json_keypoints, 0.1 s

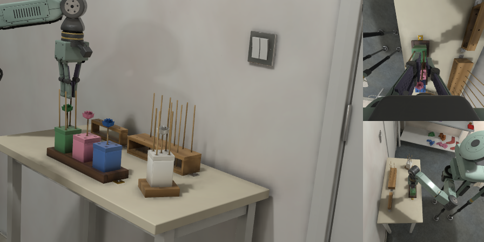R 581 124 193, -1 0 -100, 100 1 -1, 12. Base. Camera -317 -1263 520, 68 69 -23, 72 -68 8
{"arm": {"points": [581.9, 123.2, 313.1, 564.7, 123.4, 193.3, 596.6, 123.9, 192.9]}, "base": [0.0, 0.0, 0.000]}

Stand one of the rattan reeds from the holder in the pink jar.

{"arm": {"points": [582.6, 121.1, 336.1, 565.4, 121.5, 216.3, 597.4, 122.0, 215.9]}, "base": [-0.2, 0.1, 0.000]}
